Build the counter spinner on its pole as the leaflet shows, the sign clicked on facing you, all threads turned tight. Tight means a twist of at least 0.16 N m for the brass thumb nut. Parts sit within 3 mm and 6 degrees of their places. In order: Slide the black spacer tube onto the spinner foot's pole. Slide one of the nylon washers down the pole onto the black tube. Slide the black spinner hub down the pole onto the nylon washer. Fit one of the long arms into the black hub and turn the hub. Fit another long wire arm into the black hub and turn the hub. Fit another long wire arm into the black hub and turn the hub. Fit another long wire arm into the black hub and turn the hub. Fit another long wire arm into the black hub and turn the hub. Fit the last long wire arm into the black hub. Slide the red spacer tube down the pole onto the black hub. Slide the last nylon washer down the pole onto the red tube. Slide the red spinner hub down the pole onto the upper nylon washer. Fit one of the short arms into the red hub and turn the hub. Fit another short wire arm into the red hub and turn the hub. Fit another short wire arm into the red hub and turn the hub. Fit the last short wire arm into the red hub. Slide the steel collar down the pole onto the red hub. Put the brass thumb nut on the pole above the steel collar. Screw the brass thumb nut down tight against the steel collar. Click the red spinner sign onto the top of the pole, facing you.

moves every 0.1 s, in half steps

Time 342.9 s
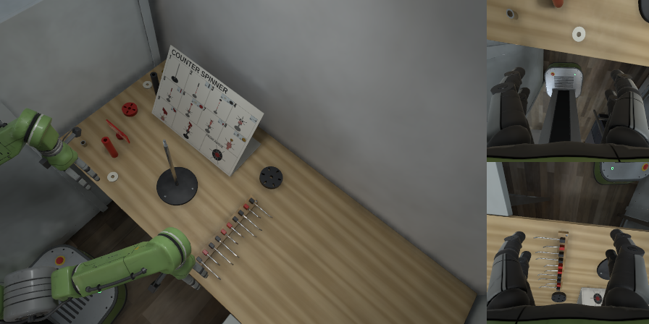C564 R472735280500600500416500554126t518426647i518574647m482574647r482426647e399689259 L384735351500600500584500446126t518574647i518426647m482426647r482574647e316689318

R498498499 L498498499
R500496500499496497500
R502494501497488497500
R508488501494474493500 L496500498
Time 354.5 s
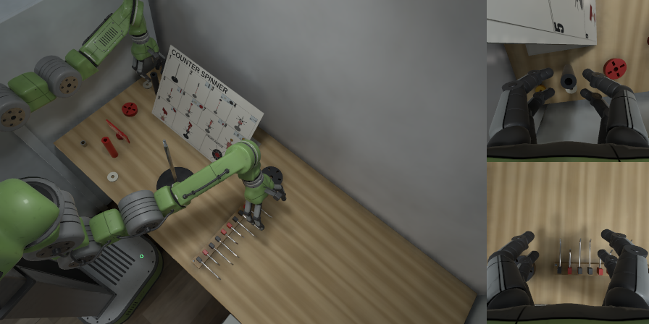C564 R537740324539587469439500421103t518440647i518559647m482559647r482441647e446707309 L430745459511598487424500435044t518530647i518470646m482470647r482530646e376694407

L506526485
L509532482
L509534482
L505528487
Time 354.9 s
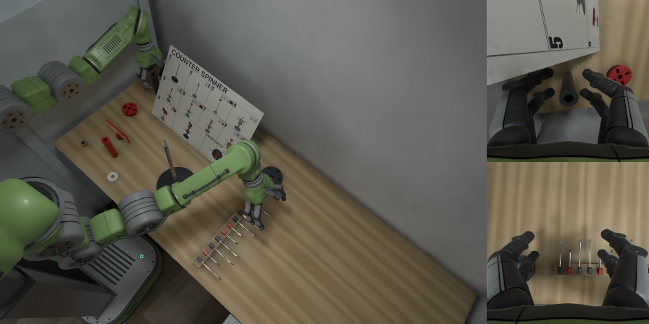C564 R537740324539587469439500421103t518440647i518559647m482559647r482441647e446707309 L433752456511598486424500436044t518530647i518470646m482470647r482530646e377697405

L501520492
L500510494
hold
L497500497
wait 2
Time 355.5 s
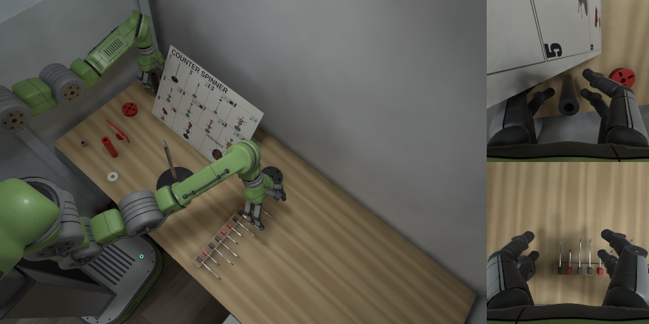C564 R537740324539587469439500421103t518440647i518559647m482559647r482441647e446707309 L434755455511598487424500436044t518530647i518470646m482470647r482530646e377699404

hold
L494498498
L493498497
L493498497
hold
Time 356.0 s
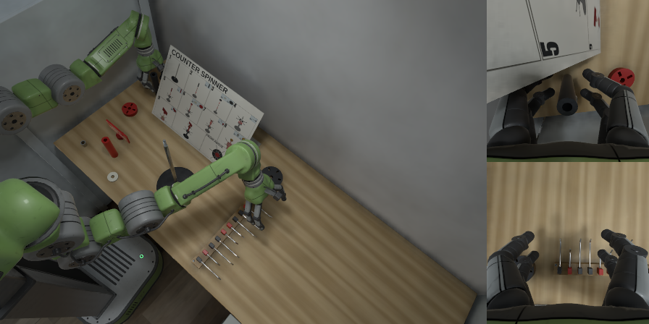C564 R537740324539587469439500421103t518440647i518559647m482559647r482441647e446707309 L433755455511598487424500435044t518530647i518470646m482470647r482530646e377700404

hold
Lt500498500i500501500m500502500r500499500
Lt500492500i500507500m500507500r500493500
Lt500488500i500512500m500512500r500488500
Lt500493498i500511498m500511498r500489498
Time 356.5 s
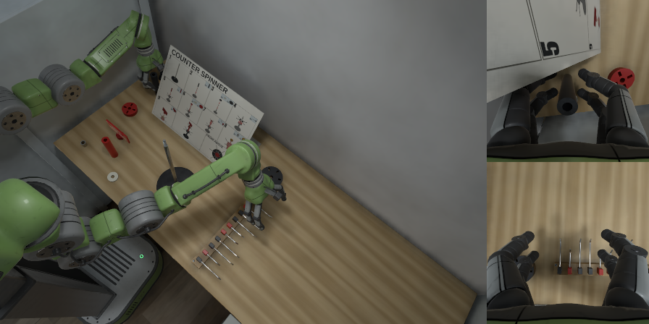C564 R537740324539587469439500421103t518440647i518559647m482559647r482441647e446707309 L433755455511598487424500435028t518521647i518477647m482478647r482523647e377700404

Lt500499500i500501500m500501500r500499500
Lt500498500i500502500m500499500r500501500
Lt500490498i500513497m500514496r500486496
Lt500478491i500530486m500531486r500469486
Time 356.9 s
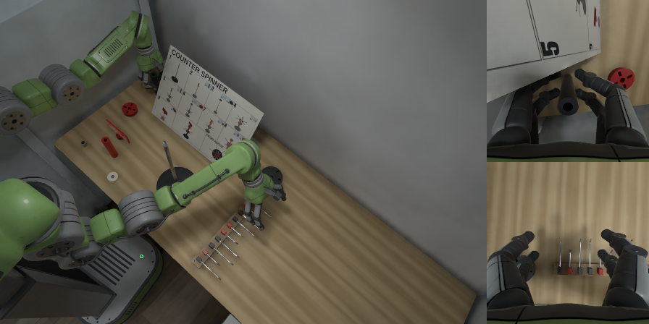C564 R537740324539587469439500421103t518440647i518559647m482559647r482441647e446707309 L433755455511598487424500435020t518518646i518482646m482480646r482520646e377700404

Lt500474486i500537479m500539479r500461479
Lt500508503i500491504m500500501r500499501
Lt500511505
Lt500511504i500485506
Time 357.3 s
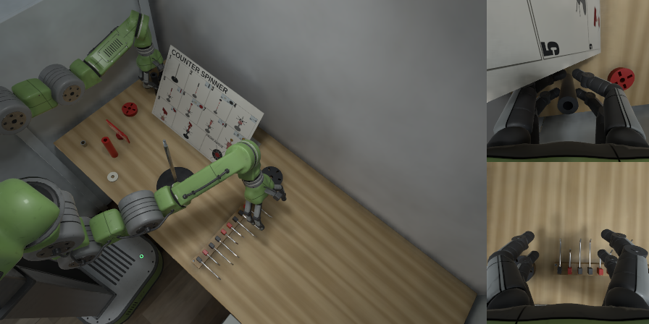C564 R537740324539587469439500421103t518440647i518559647m482559647r482441647e446707309 L433754455511598487424500435013t518516646i518487645m482480647r482520647e377700404

Lt500505502i500491503
Lm500502500
Li500499500
Lm500503500r500497500
L495492496
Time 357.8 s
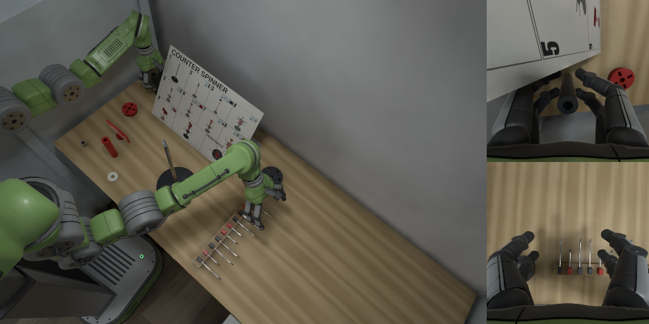C564 R537740324539587469439500421103t518440647i518559647m482559647r482441647e446707309 L433755455511598487424500435021t518518647i518482646m482480647r482520647e377700404

L495484496m500504499
L496468498r500496499
L496452498
L496450498
